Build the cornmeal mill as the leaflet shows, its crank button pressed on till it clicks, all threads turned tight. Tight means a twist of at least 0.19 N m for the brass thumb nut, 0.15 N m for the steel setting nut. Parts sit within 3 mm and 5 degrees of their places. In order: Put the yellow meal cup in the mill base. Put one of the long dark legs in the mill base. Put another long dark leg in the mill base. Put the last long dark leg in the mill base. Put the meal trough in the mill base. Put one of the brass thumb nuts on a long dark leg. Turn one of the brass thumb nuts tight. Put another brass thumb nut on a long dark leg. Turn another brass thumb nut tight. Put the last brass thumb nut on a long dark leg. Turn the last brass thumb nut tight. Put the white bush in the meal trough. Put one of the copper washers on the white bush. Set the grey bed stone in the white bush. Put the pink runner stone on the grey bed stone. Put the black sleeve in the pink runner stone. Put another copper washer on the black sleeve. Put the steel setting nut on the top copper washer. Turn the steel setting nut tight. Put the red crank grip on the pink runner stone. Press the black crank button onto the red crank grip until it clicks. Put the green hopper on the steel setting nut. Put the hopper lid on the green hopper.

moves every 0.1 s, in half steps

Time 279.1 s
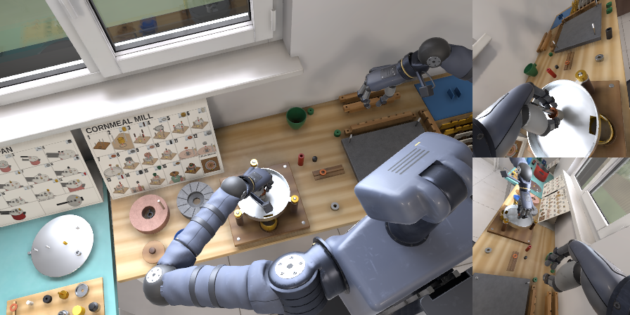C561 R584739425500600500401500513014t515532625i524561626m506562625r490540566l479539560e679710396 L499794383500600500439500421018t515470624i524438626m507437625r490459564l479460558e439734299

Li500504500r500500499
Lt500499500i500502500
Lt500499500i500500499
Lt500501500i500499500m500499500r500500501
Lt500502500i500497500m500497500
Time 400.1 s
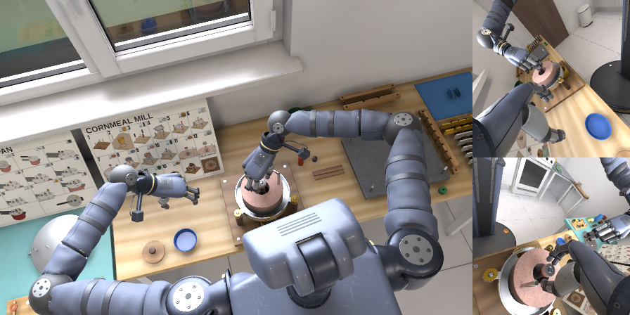C561 R499777383500600500437500422038t515520625i524573625m506573625r490540566l479539560e588713385 L438769366500600500402500480070t515496625i523410626m507411626r490460566l479461560e382715292

R498500499500398500500
R498500499501398498500e401500504
R498500499501398498500
R497500501503404499500t500507500i500495500m500494500e410480495
R497500501503420499500t500512500i500489500m500489500
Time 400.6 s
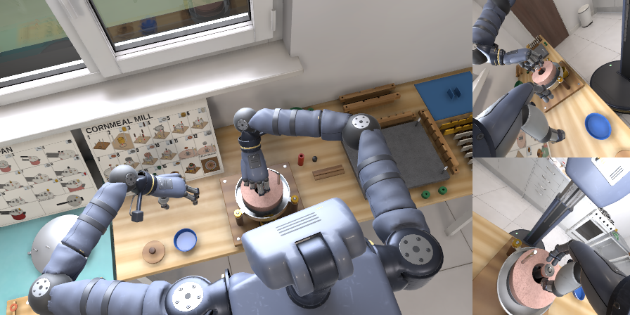C561 R498777383499600499524499403031t515524625i524570625m506570625r490540566l479539560e564714385 L438770366500600500402500480070t515496625i523410626m507411626r490460566l479461560e382714292

R499498502503440497500t500503499i500497500m500498500
Rt501514496i499494499m500494498r500500499l500500499
Rt503528490i498488496m499489495r500500497l500500497
R502500501500504500500t505540481i497481493m499481491
R501500498500510500500i497481493m499483492r500500497l501500497
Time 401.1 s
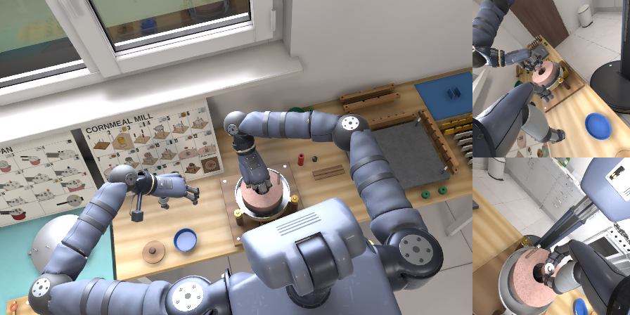C561 R498777383500600499540499408019t515531623i524565625m506564624r490540563l479539557e557713384 L438769366500600500402500480070t515496625i523410626m507411626r490460566l479461560e382715292

R501500498502530501500t505539481i497480493m499482492r500500497e519496505
R501500498502552501500t505538481l501501498
R503500497500572500500r500500497l500500498
R503500497500584500500t504531487i497484495m501487495l500500498e576504507
R501500496500588500500t504529488i498486495m501488495r500501497l500500498
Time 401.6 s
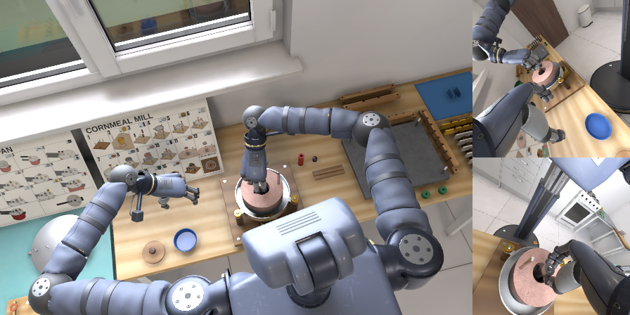C561 R499777383501600500481500402018t514531624i524565625m505564624r490540559l479540554e570713386 L438770366500600500402500480070t515496625i523410626m507411626r490460566l479461560e382714292

R501500496499590502500t505531487i498485495l500501498e585496499
R501500496499590502500t505530487m500487494r500501498
R501500496500590500500t504529488i497487496m500488495l500501499e577482492
R501500496500592500500t505528489r499501499l500501499
R499500497499586502500t507526490i497488496e559458490
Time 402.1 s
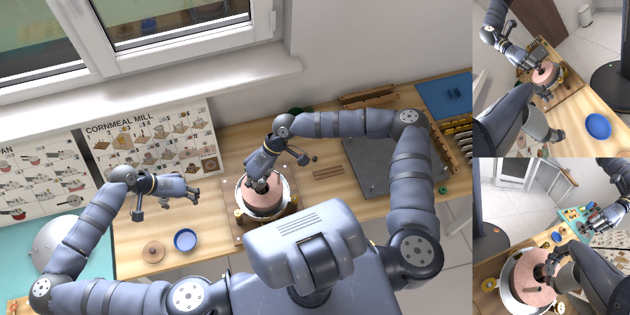C561 R499777383501600500414501449018t509531623i525563625m507565625r490542557l478541551e591709384 L438769366500600500402500480070t515496625i523410626m507411626r490460566l479461560e382715292

R499500497501572503500t510526490i497489496r500501499
R498500499500554500500t508518495i498493498m499491497
R497500501500528500500t503504499i500499500m500498499
R500500500500510500500t501499500i500501500m500501500r500499501
R501500496500502500500t501498500i500502500m500504500
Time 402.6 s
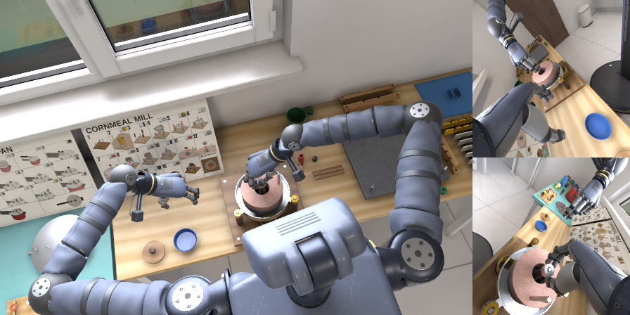C561 R499777383500600500402500479021t508529623i525565625m507565625r490541557l478542551e596701383 L438770366500600500402500480070t515496625i523410626m507411626r490460566l479461560e382714292

Rt501497500i500503500m500505500
Rt502494500i500505500m500506500r500500501l500499501
Rt505491500i500507500m500506500r500499502l500498504
Rt505494501m500503501r500501504l500499503
Rr500500504l501499505
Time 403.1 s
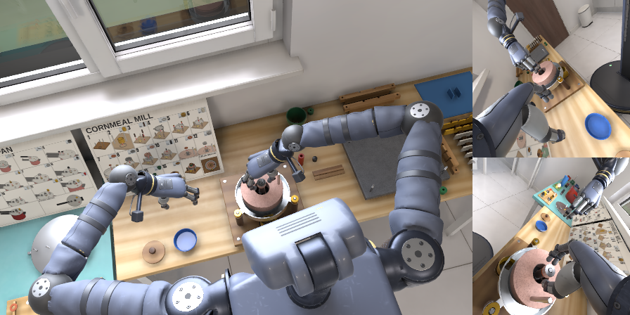C561 R499777383500600500402500479038t513520624i525573625m507573625r490541560l478540554e596701383 L438769366500600500402500480070t515496625i523410626m507411626r490460566l479461560e382714292

Ri499501500
Rt501501500r500500502l501499504
Rr500500502l500500502
Rl500500502
Rr500500502
hold
R500500500500492500500r500500502
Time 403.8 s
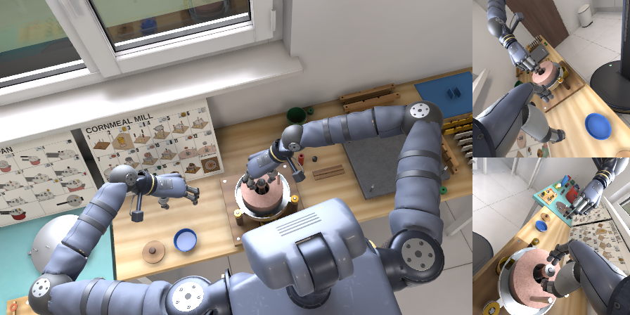C561 R499777383500600500402500479037t514520624i524573625m507573626r490541565l479539560e596701383 L438769366500600500402500480070t515496625i523410626m507411626r490460566l479461560e382714292

R500500500500472500500r500499501
R501500503500448500500
R499502502500426500500
R499502502500410500500e438538511
R498500499500404500500
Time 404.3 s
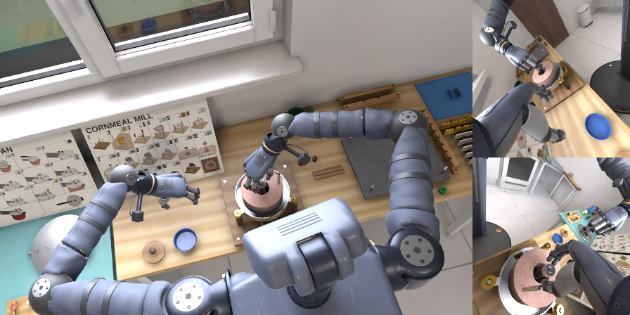C561 R499777383500600500427500431037t514521624i524573625m507573626r490540566l479539560e589711385 L438769366500600500402500480070t515496625i523410626m507411626r490460566l479461560e382714292

R496500499500410500500
R498500499500424500500e428504505
R500500500501444498500
R502500501501472498500
R502500501
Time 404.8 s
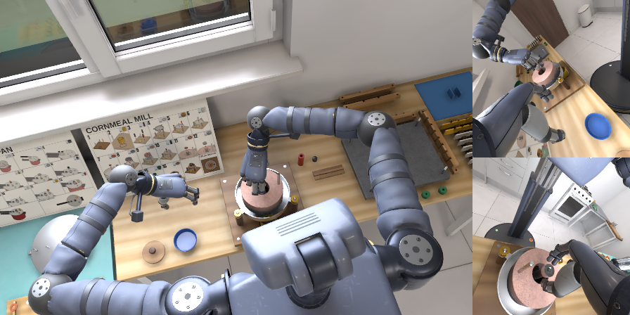C561 R499777383500600500479500402037t514521624i524573625m507573626r490540566l479539560e573713386 L437769366500600500402500480070t515496625i523410626m507411626r490460566l479461560e382715292

R502500501500498500500
R500500500t501505500i500497501m500494500
hold
Rt500505500i500496500m500494500
Rt500504500i500494500m500494500
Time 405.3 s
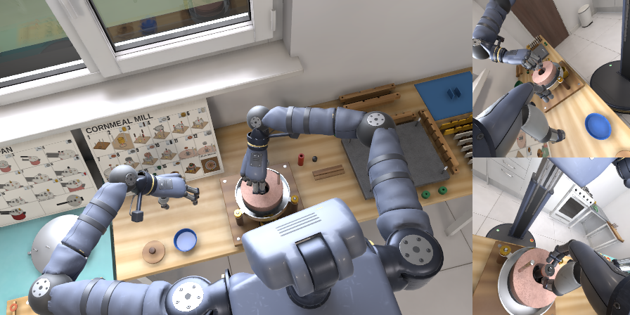C561 R499777383500600500480500402028t515525624i524570626m507567626r490540566l479539560e573713386 L438769366500600500402500480070t515496625i523410626m507411626r490460566l479461560e382714292

Rt500504500i500494500m500494500
Rt500501500i500495500m500499500
Rt500499500i500494500
Rt501511497i499494498m499493497l500500499
Rt502526491i498488496m499485494r500500497l500500497
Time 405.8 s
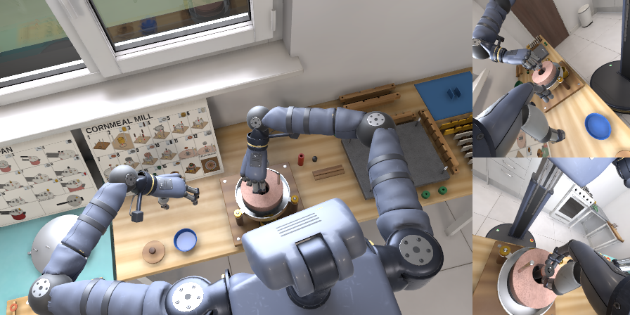C561 R499777383500600500480500402021t515527624i524564626m506563625r490540566l479539559e573713386 L438769366500600500402500480070t515496625i523410626m507411626r490460566l479461560e382714292

Rt503527491l501500497
R502500501500504500500t503529489i498486495m500486494r500500497
R502500501500516500500t503530489i498485495m500485494r500500497l501501498
R502500501500528500500l500500498
R502500501500540500500m499485493r500500497l500500498
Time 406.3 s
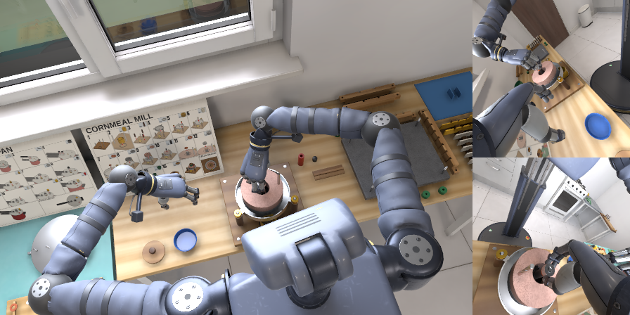C561 R499777383500600500465500406019t513529624i524563625m507563626r491540561l479540555e576713386 L438769366500600500402500480070t515496625i523410626m507411626r490460566l479461560e382714292

R502500501500548500500t504530488i497485494m498484492r500500497l500500498e546492498
R502500501500552500500t507534486i497484494m498481491l500501498
R502500501500552500500t510537483i497482493m498479490r499501498l500501498
R501498503500552500500t513539480i496482492m498477488l500501498
R501498503502552501500t516539481i496483493e545480493
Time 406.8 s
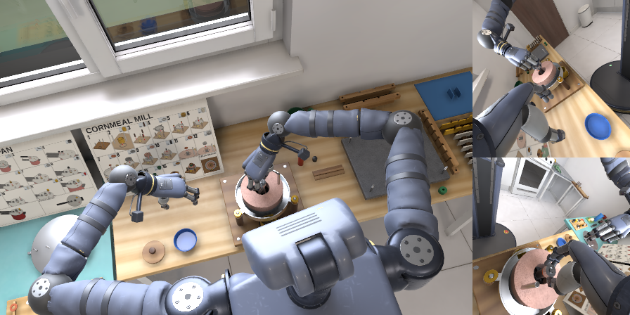C561 R499777383500600499426500433016t505531623i525561625m510564626r490541557l479541552e588712385 L438769366500600500402500480070t515496625i523410626m507411626r490460566l479461560e382714292

R501498503502554501500t518539481m497476487r500501499l500501499
R504498500500550500500t519538481i496482492m493476487
R507498498500542500500e523472496
R508498496500530500500t521537480i495481491m497479489r500502499
R506498496500516500500
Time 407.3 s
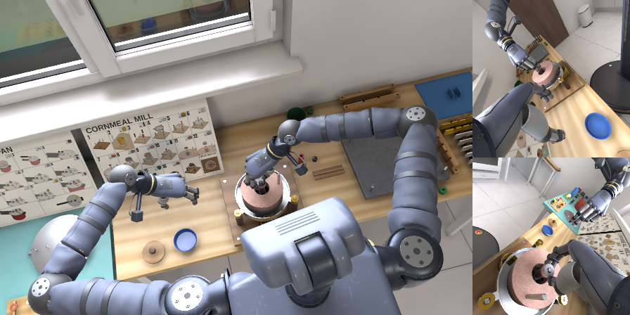C561 R498777383499600500407499464014t506533622i526562625m510562625r490542556l478542551e595706383 L437770366500600500402500480070t515496625i523410626m507411626r490460566l479461560e382714292

Rt523537481i495480492m496478489
hold
Rt522537480i495478490
Rt514524490i496484494m500491495
Rt502504499i498494499m502506503
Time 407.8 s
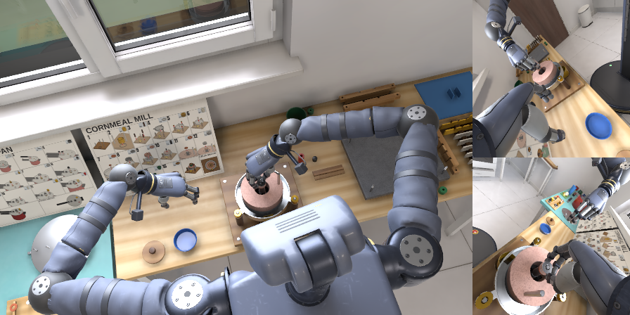C561 R499777385499600500406499466007t511535622i526566626m505548619r490543556l478542551e596706383 L437770366500600500402500480070t515496625i523410626m507411626r490460566l479461560e382714292

Rt497497500i499498499m502512505
R507498481t498495500i499499499m502512505
Rt498494500i499500499m502513504
Rt500493500i499501499m502515504r500499501l500500501
Rt503490501i499507499m501524504r500498504
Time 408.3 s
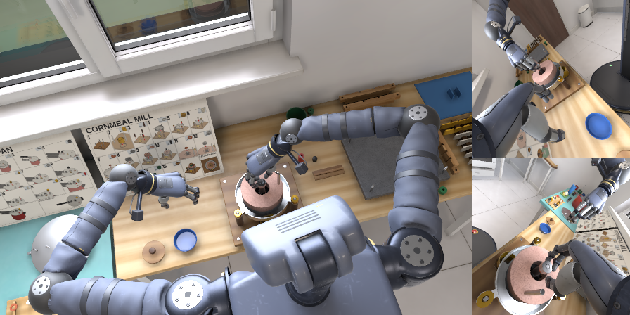C561 R499777385499600500406499466023t509528622i526570625m506560622r490542557l478542552e596705383 L438770366500600500402500480070t515496625i523410626m507411626r490460566l479461560e382714292

Rt505492502i498507499m501525504r500499503l501498505
Ri498504500m500517502r500499507l500499503
Rt503498501i499498500m499501500r500499505l501497504
R500502504500492500500m499494500r500499505l501498503
R499502504500470500500
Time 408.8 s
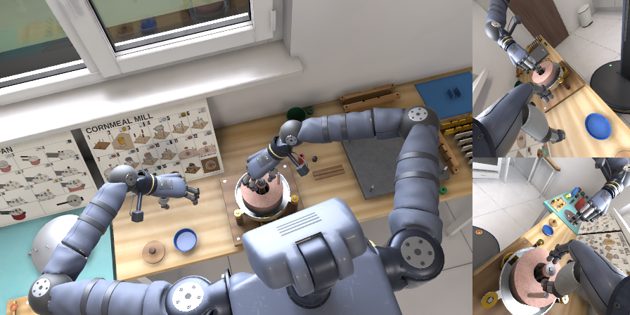C561 R500777383500600500408499460039t514521624i524573625m506575625r490540565l479538557e596706383 L438769366500600500402500480070t515496625i523410626m507411626r490460566l479461560e382714292

R497500501501442498500m500496500
R498500499501418498500l500501501e443526511
R498500499500402500500
R496498500500396500500
R496500500500402500500l500500501e407506504
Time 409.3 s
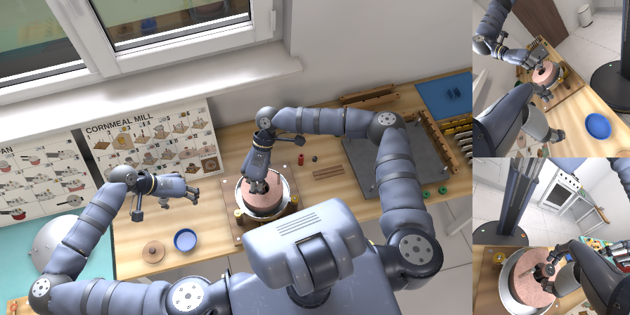C561 R499777383499600500468500405037t514521624i524573625m506573625r490540566l479539559e579713386 L438769366500600500402500480070t515496625i523410626m507411626r490460566l479461560e382715292

R498500499500418500500
R501498498501438498500
R501500498501468498500
hold
hold
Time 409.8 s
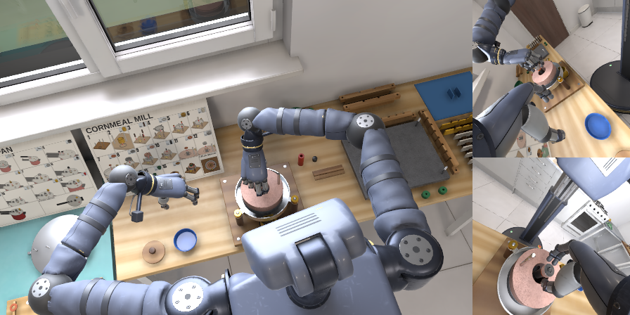C561 R499777383500600500504500400037t514521624i524573625m506573625r490540566l479539559e567713385 L438769366500600500402500480070t515496625i523410626m507411626r490460566l479461560e382714292

Rt501504500i500496500m500495500
hold
Rt500504500i500496500m500495500
Rt500504500i500496500m500495500
Rt500504500m500495500
